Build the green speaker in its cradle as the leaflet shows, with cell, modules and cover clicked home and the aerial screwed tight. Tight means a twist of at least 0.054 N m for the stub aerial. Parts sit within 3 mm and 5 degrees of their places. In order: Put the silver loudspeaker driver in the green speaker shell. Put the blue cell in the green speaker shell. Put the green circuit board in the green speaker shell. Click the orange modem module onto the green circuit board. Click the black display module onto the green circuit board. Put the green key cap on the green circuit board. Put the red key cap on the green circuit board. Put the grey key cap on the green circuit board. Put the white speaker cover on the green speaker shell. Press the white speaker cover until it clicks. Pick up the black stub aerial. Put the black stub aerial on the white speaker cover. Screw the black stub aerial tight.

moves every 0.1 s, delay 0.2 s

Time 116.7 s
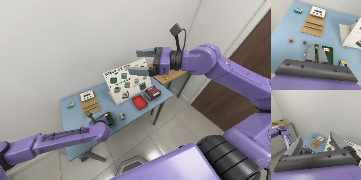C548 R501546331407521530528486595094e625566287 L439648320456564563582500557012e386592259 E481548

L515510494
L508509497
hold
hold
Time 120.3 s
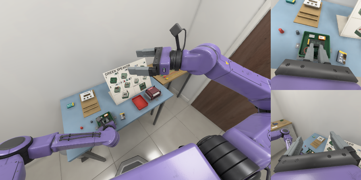C548 R501546331407521530528486595094e625566286 L449658319458564565584500554018e393598264 E481548

L476474496500491500500
L464480494500486500500
L454487492500481500509
L445495490500478500500e481492479
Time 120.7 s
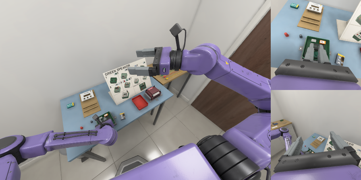C548 R501546331407521530528486595094e625566287 L445650318456564563582500557018e390594263 E481548

L439502488500475500508e481495476
L436506487499474500500e482498474
L437508487500474500505e484500474
L443512488499477500500
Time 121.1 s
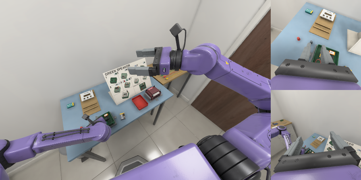C548 R501546331407521530528486595094e625566287 L430647315444564553568500573035e385590257 E481548

L452516490500481500500
L465518492500486500500
L476518494500490501500
L485515497
